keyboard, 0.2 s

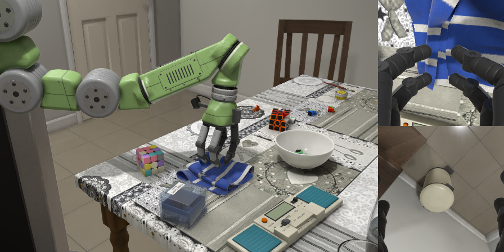R -566 340 277, 0 100 0, 100 0 3, 126, tips 18 -74 147, 18 74 147, -18 74 147, -18 -74 147. L 60 456 819, -11 99 -12, 65 16 75, 20, tips 18 18 147, 18 -18 146, -18 -18 146, -18 18 147. Camera 517, -1 41 91, 100 1 0

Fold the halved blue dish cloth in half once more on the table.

R> d1 L> d21 r3 s6 x1
